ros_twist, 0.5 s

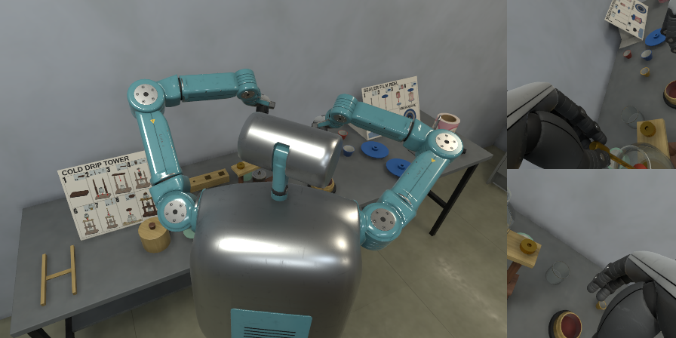R 483 -141 422, 0 -1 -100, 97 25 -1, 75, tips 15 2 124, 21 91 126, 4 91 125. L 493 71 484, 2 -1 -100, -96 26 -2, 5, tips 15 -35 124, 22 -56 126, 4 -54 125. Base. Camera -472 20 1104, 75 6 -65, 9 -100 2

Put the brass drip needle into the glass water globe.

right_twist: {linear: {x: 0.000, y: 0.000, z: 0.000}, angular: {x: 0.00, y: 0.00, z: 0.00}}
right_gripper: {position: 0.074}
right_thumb: {thumb_x: 0.000, thumb_y: 0.000, thumb_z: 0.000}
right_index: {index_x: 0.000, index_y: 0.000, index_z: 0.000}
right_middle: {middle_x: 0.000, middle_y: 0.000, middle_z: 0.000}
left_twist: {linear: {x: -0.001, y: 0.003, z: -0.005}, angular: {x: -0.03, y: -0.04, z: 0.00}}
left_gripper: {position: 0.000}
left_thumb: {thumb_x: 0.000, thumb_y: 0.000, thumb_z: 0.000}
left_index: {index_x: 0.000, index_y: 0.000, index_z: 0.000}
left_middle: {middle_x: 0.000, middle_y: 0.000, middle_z: 0.000}
cmd_vel: {linear: {x: 0.000, y: 0.000}, angular: {z: 0.000}}
